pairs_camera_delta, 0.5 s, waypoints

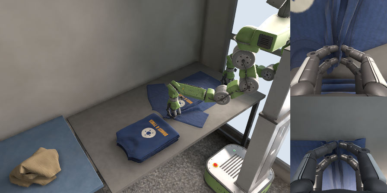R 691 -92 1856, 5 79 61, 58 47 -67, 0, tips 18 -10 144, 18 7 143, -18 9 143, -18 -8 143. L 206 140 1600, 6 80 60, 58 46 -67, 2, tips 19 11 144, 18 -8 143, -18 -8 143, -18 9 143. Base. Camera 1106, -6 -79 -60

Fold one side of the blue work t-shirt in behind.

R: position x=-9 y=-36 z=-12 grip=-1 thumb thumb_x=+0 thumb_y=+22 thumb_z=-12 index index_x=+0 index_y=-29 index_z=-18 middle middle_x=+0 middle_y=-31 middle_z=-19 ring ring_x=+0 ring_y=+30 ring_z=-18 | L: position x=-11 y=-35 z=-14 grip=-2 thumb thumb_x=+0 thumb_y=-22 thumb_z=-12 index index_x=+0 index_y=+29 index_z=-18 middle middle_x=+0 middle_y=+30 middle_z=-19 ring ring_x=+0 ring_y=-31 ring_z=-19
